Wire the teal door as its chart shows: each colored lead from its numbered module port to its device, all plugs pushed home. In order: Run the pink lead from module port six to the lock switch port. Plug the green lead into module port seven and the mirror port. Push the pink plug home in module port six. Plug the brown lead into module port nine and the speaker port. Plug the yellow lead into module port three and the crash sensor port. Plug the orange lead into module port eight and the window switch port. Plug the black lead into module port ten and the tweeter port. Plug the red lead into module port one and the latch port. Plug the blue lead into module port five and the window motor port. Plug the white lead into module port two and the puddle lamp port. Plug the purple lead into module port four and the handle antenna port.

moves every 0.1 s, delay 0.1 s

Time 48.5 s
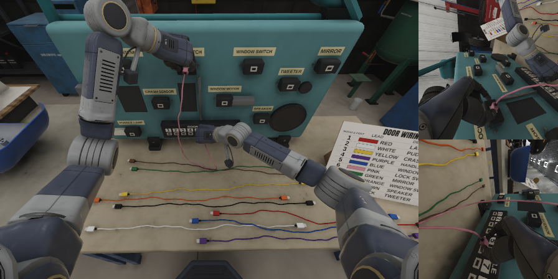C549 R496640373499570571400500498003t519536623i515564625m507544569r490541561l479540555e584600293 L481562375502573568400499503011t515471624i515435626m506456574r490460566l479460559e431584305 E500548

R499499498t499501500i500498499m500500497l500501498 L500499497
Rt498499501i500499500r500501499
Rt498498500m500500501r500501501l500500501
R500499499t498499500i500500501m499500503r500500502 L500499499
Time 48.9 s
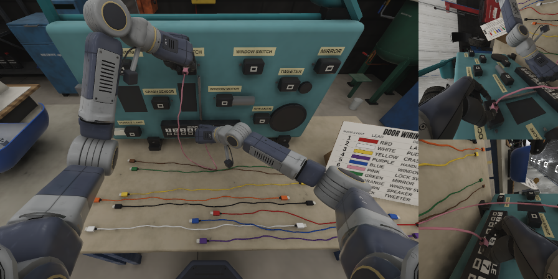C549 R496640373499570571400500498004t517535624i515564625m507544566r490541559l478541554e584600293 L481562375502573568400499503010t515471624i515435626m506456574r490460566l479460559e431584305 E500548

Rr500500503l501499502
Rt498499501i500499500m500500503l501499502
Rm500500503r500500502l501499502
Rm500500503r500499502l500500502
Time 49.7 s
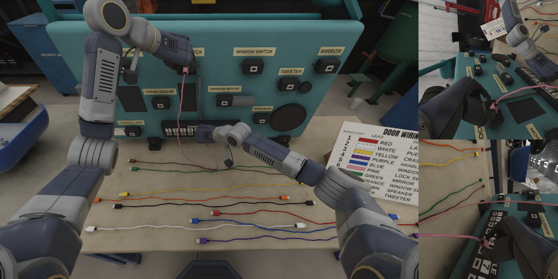C549 R496640373499570571400501498006t515533625i515564626m506543572r490540564l479539558e584600293 L481562375502573568400499503010t515471624i515435626m506456574r490460566l479460559e431584305 E500548

R499501501m500500501
R497502503
R494504506
R493505509500501501500r500500501
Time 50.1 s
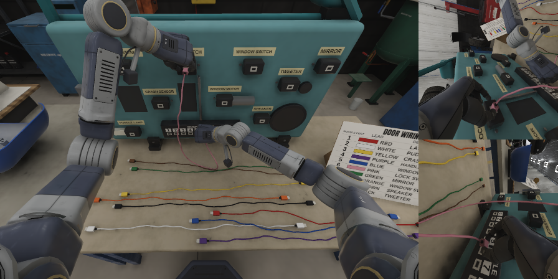C549 R494641375499571571400500498006t515533625i515564626m506543573r490540564l478540558e582600294 L481562375502573568400499503010t515471624i515435626m506456574r490460566l479460559e431584305 E500548

R495506509
R497505507
R498504504500500500500
R500503502
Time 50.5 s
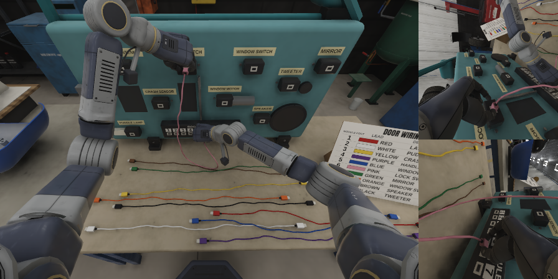C549 R493644379499571571400500498006t515533625i515564626m506543573r490540565l478540559e579600296 L481562375502573568400499503010t515471624i515435626m506456574r490460566l479460559e431584305 E500548

R501501501
hold
hold
Rt500502499i500498499
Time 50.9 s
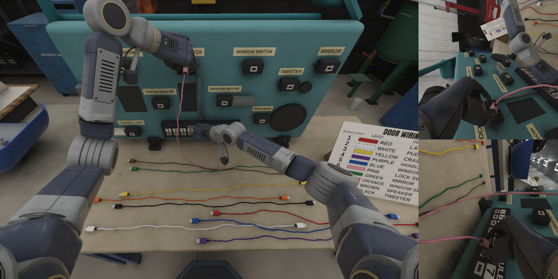C549 R493644379499571571400500498006t515533625i515564626m506543573r490540565l478540559e579599296 L481562375502573569400499503010t515471624i515435626m506456574r490460566l479460559e431584305 E500548

Rt501508498i501493498r500500499
Rt502513496i502487496m500500497r500500497l500500498
Rt502517494i503483495l501500497
Rm500500497r500500497
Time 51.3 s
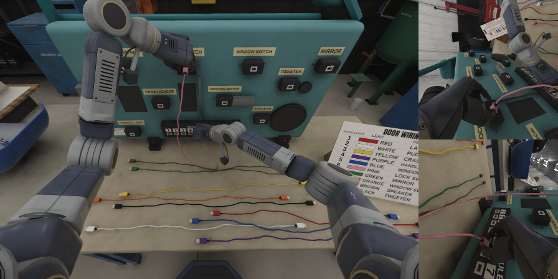C549 R493644379499571571400500498003t515535624i516563625m506543570r490540563l479540557e579599296 L481562375502573568400499503010t515471624i515435626m506456574r490460566l479460559e431584305 E500548

Rm500500497r500500497l501501498
Rt501515495m500500497l500501498
Rm500500497r500500497l500500498
Rm500500497l500500498
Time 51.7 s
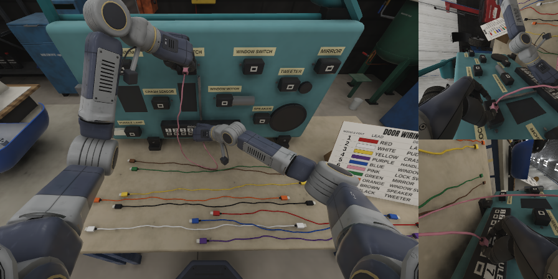C549 R493644379499571571400500498003t516536624i516563625m507543567r490540560l479540554e579599296 L481562375502573568400499503010t515471624i515435626m506456574r490460566l479460559e431584305 E500548

Rm500500497r500501497l500501498
hold
R500500499500499500500t501518493i502482493m500501498l500501498
R502500499499493498500t503527488i504473488r499501499
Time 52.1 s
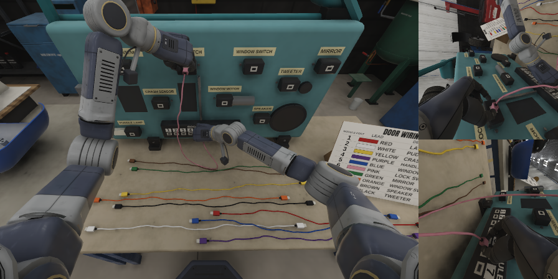C549 R493644379498571571400500498003t515536624i516563625m507544564r490541557l478541552e579599296 L481562375502573568400499503010t515471624i515435626m506456574r490460566l479460559e431584305 E500548

R505499499499488497500t503528488i505472487m500501499
R505499502500490498500t503528487i505472487r499502499e501493504
R503499505
R502499505
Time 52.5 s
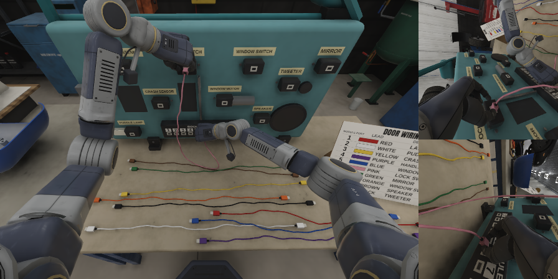C549 R494645380491572569401503485002t516537623i516562625m507545563r490543556l478542551e579596298 L481562375501573569400499503010t515471624i515435626m506456574r490460566l479460559e431583306 E500548

R502499506
R502499507
R502500507t500526489
R503500507501501499500
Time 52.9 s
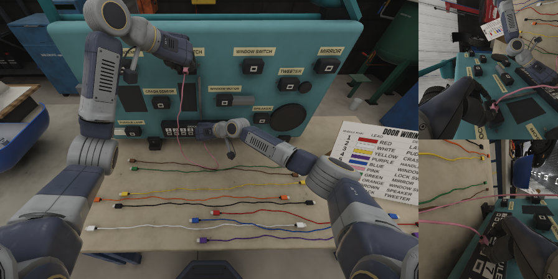C549 R494644381491572569401502484001t519538623i516563625m507545563r490543556l478542551e578596299 L481562375502573569400499503010t515471624i515435626m506456574r490460566l479460559e432584306 E500548

R504500506501501498500
R504500506
R503500506501502501500
hold
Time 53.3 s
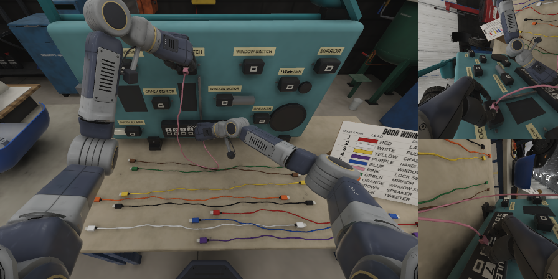C549 R494645381492572569401503484001t519538623i516564625m507545563r490543556l478542551e578596299 L481562376502573569400499503010t515471624i515435626m506456574r490460566l479460559e432583306 E500548

R503499506501501501500
Rt497524489i504470487
hold
hold
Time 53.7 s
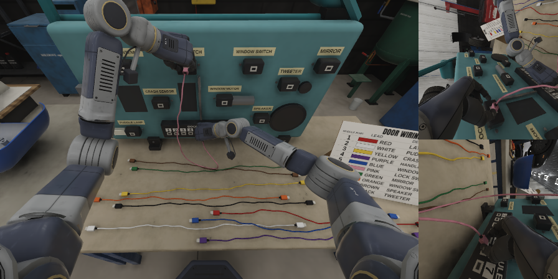C549 R494644381491572569401502484001t519538623i517564625m507545563r490543556l478542551e578596299 L481562376502573569400499503010t515471624i515435626m506456574r490460566l479460559e432583306 E500548

R504498504500500498500
R506497503499499495500
R506498505
R505499507
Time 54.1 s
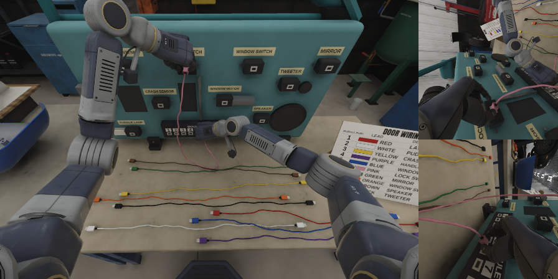C549 R495644381492573568402506482001t517539623i518564626m507545563r490543556l478542551e578594300 L481562375502573569400499503010t515471624i515435626m506456574r490460566l479460559e432583306 E500548

R505499508
R505499510
R505499511501501498500i503469486
R505499512502502496500t501525488
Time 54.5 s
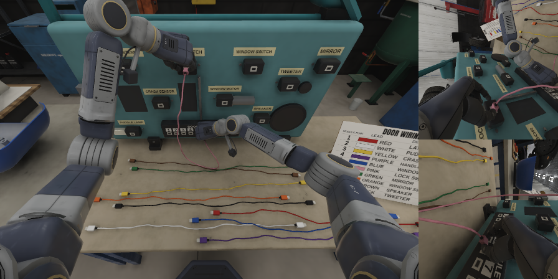C549 R495644381493574567402507481001t517539623i518564626m507545563r490543556l478542551e577594301 L481562376502573569400499503010t515471624i515435626m506456574r490460566l479460559e432584307 E500548

R505500511502502495500
hold
R507500510501502501500
R509499510501502505500
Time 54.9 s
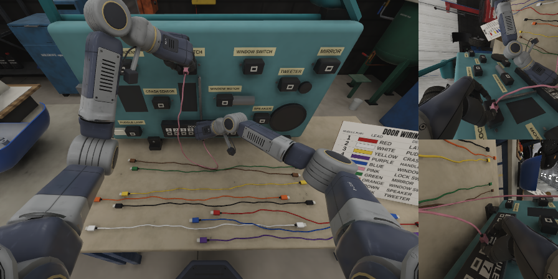C549 R494644382495574567402510481000t520541622i516566626m507545563r490543556l478542551e577593302 L481562376502573569400499503010t515471624i515435626m506456574r490460566l479460559e432584306 E500548

R509499510502502507500
R508498509502503506500
R505499509502502501500
R503500509502502497500
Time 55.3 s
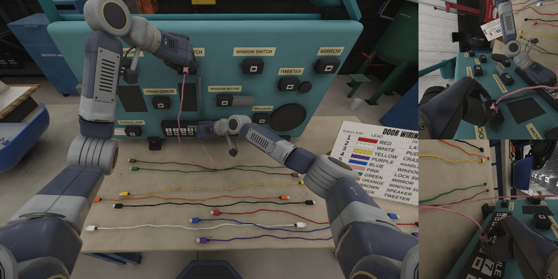C549 R495644382490573567402503481000t522541622i516566626m507545563r490543556l478542551e577596300 L481562376502573569400499503010t515471624i515435626m506456574r490460566l479460559e432584306 E500548

R504500509502502496500e497491506
hold
hold
hold
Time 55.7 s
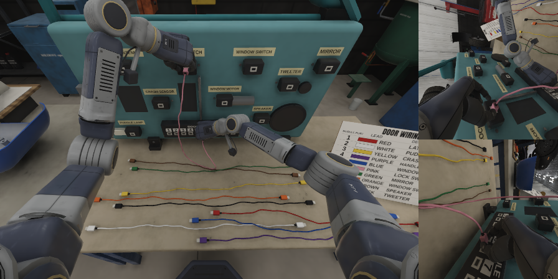C549 R495644382492573567402507481000t522541622i516566626m507545563r490543556l478542551e577594301 L481562376502573569400499503010t515471624i515435626m506456574r490460566l479460559e432584306 E500548

R504500507501502500500
R503500505
R502499503501501500500
R502499500t498517493i503475491
R501499500500500500500t499506498i501491498
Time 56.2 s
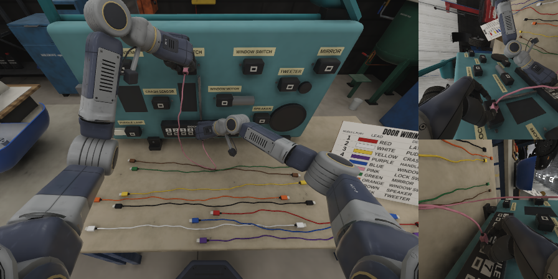C549 R495644381492574567402507481000t522541622i516565626m507545563r490543556l478542551e578594300 L481562376502573568400499503010t515471624i515435626m506456574r490460566l479460559e432584306 E500548

R501499499t501500500i501501500
Rt500500499i501502500
R500499499t500500499
R500497496
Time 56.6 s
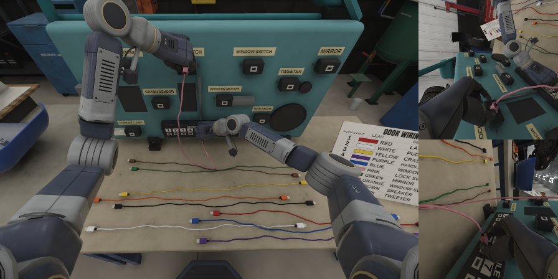C549 R495644381492574567402507481003t522539622i516568626m507545563r490543556l478542551e578594299 L481562375502573568400499503010t515471624i515435626m506456574r490460566l479460559e431584305 E500548

R500495493
R501493490501503501500t494496502i500496499m500499511r501497510l501497509
R501492487501505502500t494501500i500491498m500499509r500498508l501498507
R502493486502508503500t496503499m500500503r500500502l500500502
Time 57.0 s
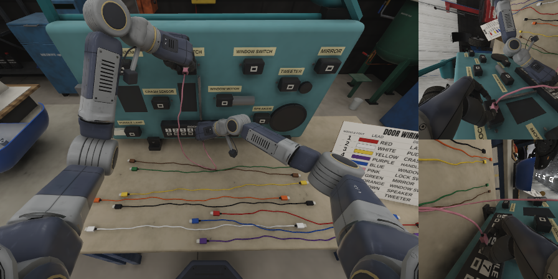C549 R495642378493573568402506484004t519536623i516567625m507543569r490541561l479539556e582594298 L481562375502573568400499503010t515471624i515435626m506456574r490460566l479460559e431584305 E500548

R503496488502510504500t500503499i500496499m500500497r500500497l500500498
R502498491501509504500t501502500i500498500r500500497l500500498
R501499494501506503500t500501500i500499500m500500499l500500499e503505495
R500499497501503502500t499500500e501501499
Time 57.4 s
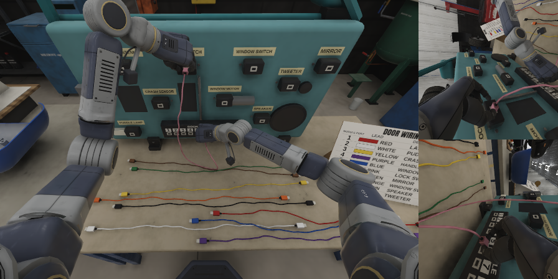C549 R496640374498571570400501496004t517535624i515565625m507543568r490541560l478540555e585596295 L481562375502573568400499503010t515471624i515435626m506456574r490460566l479460559e431584305 E500548

R500499498i500499500m500500502r500500501l501500501
Rt499499500i500500499r500500502l501500502
Rm499500503r500500503
Rl500500502
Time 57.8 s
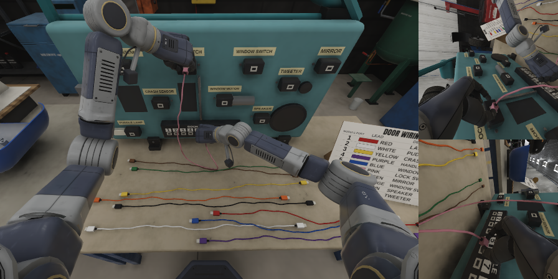C549 R496640373498571570400499498006t516534624i515565625m507543570r490541562l479540556e586596295 L481562375502573568400499503010t515471624i515435626m506456574r490460566l479460559e431584305 E500548

Ri500499500m500500502r500500502
Rt500505499i501495500m500501500r500499500
R500500500t500508498i501492499m500500497r500500497l500500498
R501502504t500506499i501494499l501501498
